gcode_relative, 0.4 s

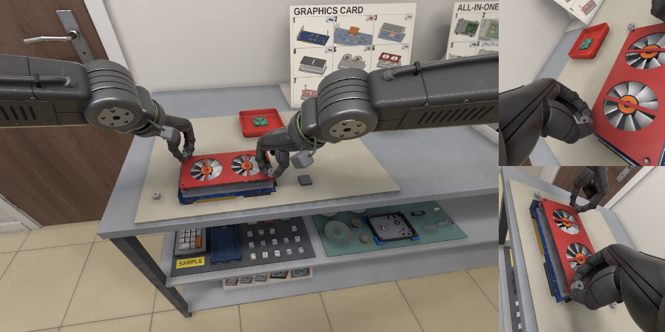R 431 -99 66, -1 -2 -100, 77 63 -2, 8, tips 12 30 104, 20 50 104, 5 51 105, -8 34 49, -18 33 45. L 507 82 66, -2 1 -100, -88 48 3, 8, tips 12 -29 104, 20 -48 105, 6 -50 105, -8 -34 49, -18 -33 44. Base. Camera 134 -11 386, 70 -10 -71, -14 -99 0

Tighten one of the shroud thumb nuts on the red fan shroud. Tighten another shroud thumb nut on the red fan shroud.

T1 G91 G1 X0.0 Y0.1 Z-0.3 A0.0 B-0.1 C-44.3 S0.0
T1 M100 (ring) 0.1 0.7 -1.6
T1 M100 (little) -0.3 1.0 -0.6
T2 G91 G1 X0.3 Y0.9 Z-0.7 A-0.1 B-0.2 C-44.0 S0.0
T2 M100 (ring) -0.9 -0.9 -0.9
T2 M100 (little) -0.3 -1.3 -1.2
